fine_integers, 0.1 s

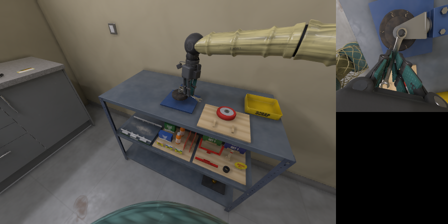R 725 90 123, 0 0 -100, 79 -62 0, 13. Camera 132 25 467, 73 23 -64, 30 -96 0
72543,8987,12260,28241,13743,-23,1277

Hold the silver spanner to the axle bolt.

72372,9114,11792,28271,13739,-35,37
